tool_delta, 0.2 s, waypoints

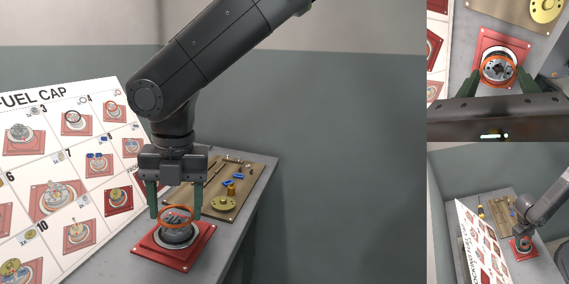R -61 290 410, 0 100 0, 100 0 -2, 67. Base. Camera 344, 1 35 94, 100 -2 0

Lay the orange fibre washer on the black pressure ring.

R500501508500500500496 B500500500
